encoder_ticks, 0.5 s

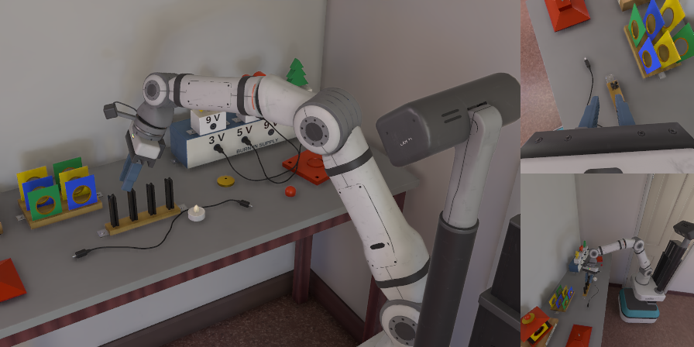R joints -19 28 75 21 62 -57, 648 284 874, 15 39 -91, 93 -36 -1, 27. Torso joints 216. Camera -496 824 1696, 66 -52 -54, -61 -79 2
1827,2363,2904,2291,2757,1402,27,216

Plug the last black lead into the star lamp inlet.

1753,2468,2844,2341,2760,1252,27,216
